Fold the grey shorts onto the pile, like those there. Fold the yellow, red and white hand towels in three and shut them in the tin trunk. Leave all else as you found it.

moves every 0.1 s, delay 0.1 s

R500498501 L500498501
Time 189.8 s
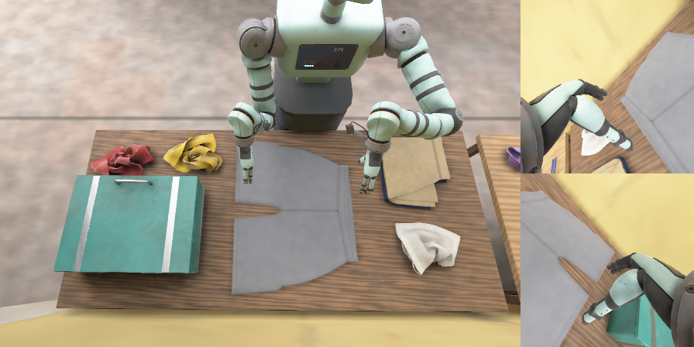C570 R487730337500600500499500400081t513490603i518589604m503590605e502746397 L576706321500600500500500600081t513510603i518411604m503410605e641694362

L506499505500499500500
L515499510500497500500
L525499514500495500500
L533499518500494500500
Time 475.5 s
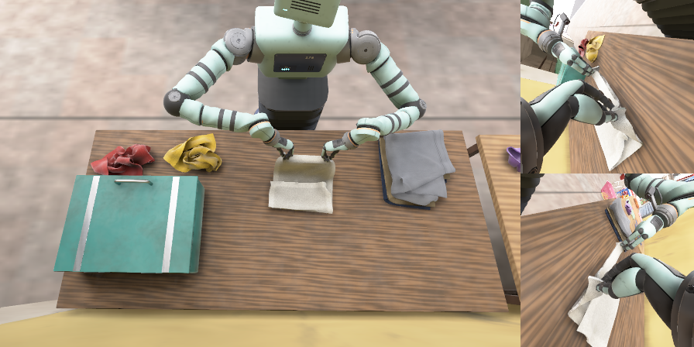C570 R520755359500597474600499495000t516536604i516549604m503543606e426703387 L564754357500597474600498495000t512467605i518453605m502456607e644736400

L500499501
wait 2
R499494496501500500500 L500495495501500500500
R499489489503500500500 L499490489503500500500
R498487484504500500500 L498488483504500500500
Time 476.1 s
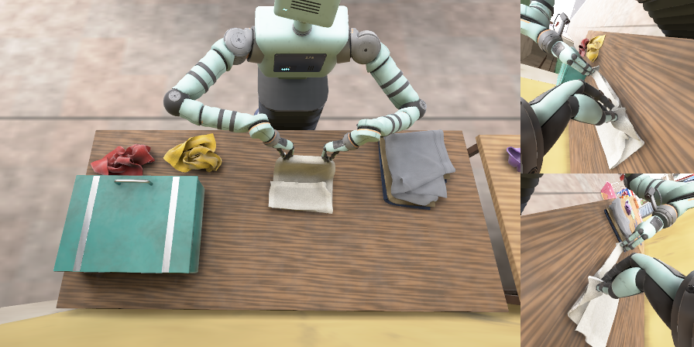C570 R520753357500597477600499495000t516536604i516549604m503543606e427702387 L564753354500597477600499495000t512467605i518453605m502456607e643735398

R498487481504500500500 L498488480504500500500
R498489480504500500500 L499490480504500500500
R499491481505500500500 L499492480505500500500
R499494482505501500500 L499494481505500500500
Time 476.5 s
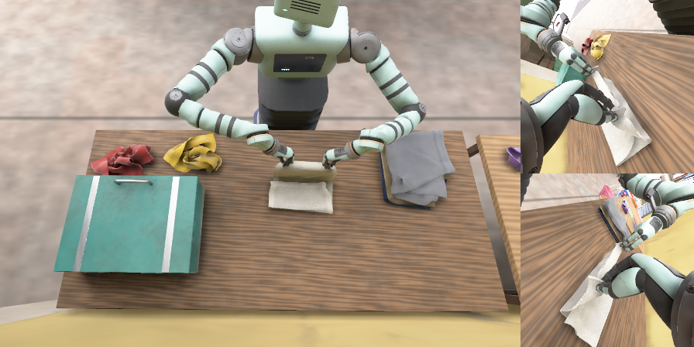C570 R519749348500599484600499495000t516536604i516549604m503542606e430700385 L563749345500599484600499495000t512467605i518453605m502456607e638730391

R498497483505501500500 L498497481505500500500
R498501483506500500500 L499502481506500500500
R498506483507500500500 L499506482507500500500
R498511483508500500500 L499510482507500500500
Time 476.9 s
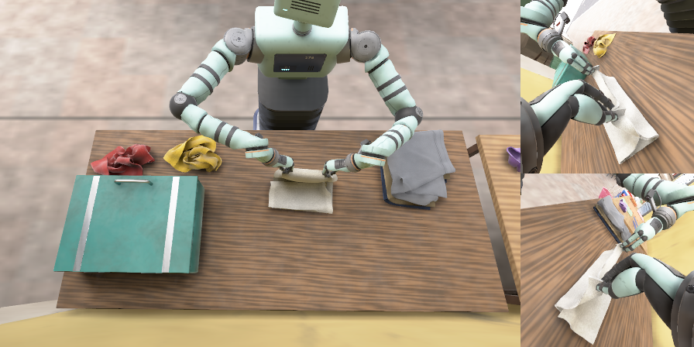C570 R518750340500600494600500494000t516536604i516549604m503542606e434702382 L562750337500600494600500494000t512467605i518453605m502456607e632728386

R498514483508500500500 L499513482508500500500
R498516484508500500500 L499515483508500500500
R499516485507500500500 L499516483507500500500
R499516485506501500500t501531481 L499515483506499500500
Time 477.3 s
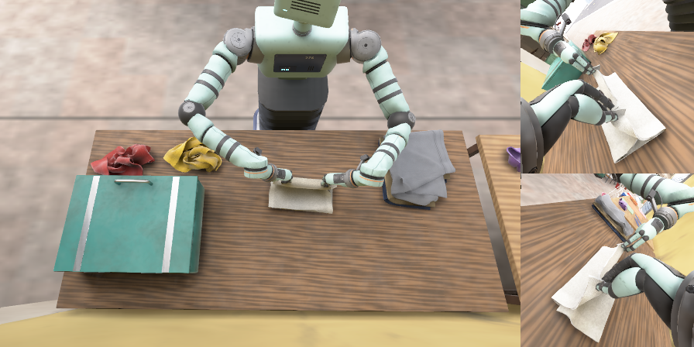C570 R518757333500600507600500495000t517537604i516550604m504540605e441708378 L562757328499600507600501494000t512467605i518453605m502456607e624728381

R498515485505501501500 L499515485505499499500
R498514486504500501500 L499514485503500499500
R499513486502500500500m501491495 L499514485502500500500
R499514486501500500500m500498499 L499514485501500500500
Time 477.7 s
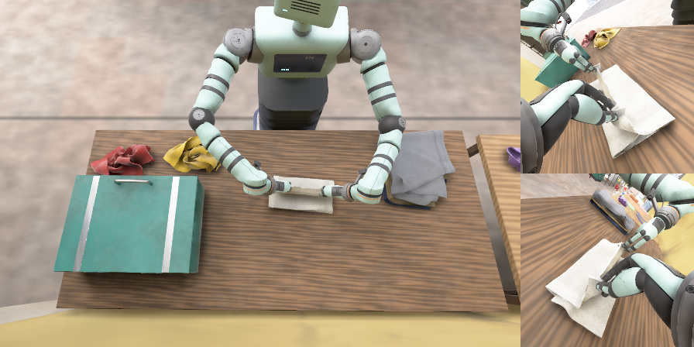C570 R517764326500599513600501494000t517537604i516550604m504529598e448713376 L561764321500599514600501494000t512467605i518453605m502456607e614728377

R499514487502500500500i501481491 L499514486501500500500
R499513488502500500500t501531481 L499513486501500500500
R499512489501500500500 L499512488501500499500
R499510491 L499509491501500499500
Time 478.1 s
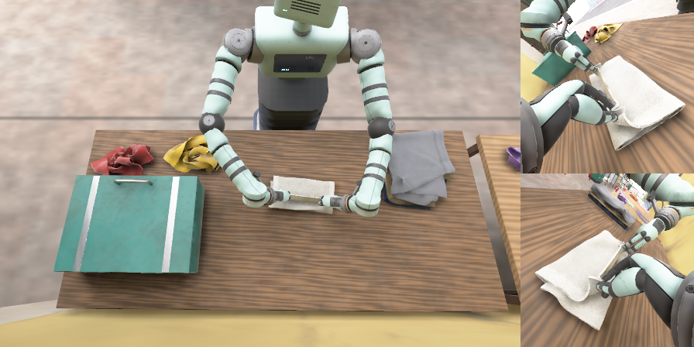C570 R516770321501599516600500495000t517538604i516550604m504529599e454716374 L561771315499599516600502494000t512467605i518453605m502456607e606726374

R499506495501500501500 L499506495
R499502499
hold
hold
